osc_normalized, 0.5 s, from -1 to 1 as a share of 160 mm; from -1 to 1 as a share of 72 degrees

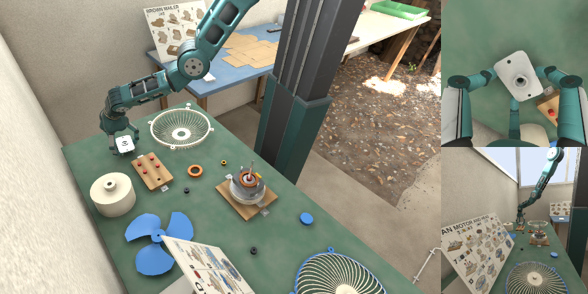R 512 -182 810, 0 0 -100, -58 82 0, 72, tips 0 -43 152, 42 24 152, -37 21 152. Base. Camera 467 589 1479, -32 -65 -69, -91 40 5

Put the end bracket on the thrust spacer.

[-0.219, 0.427, 0.207, -0.001, -0.001, 0.075, 0.23, 0.000, 0.000, 0.000, -0.001, 0.006, 0.005, 0.000, 0.000, 0.000, 0.000, 0.000, 0.000]
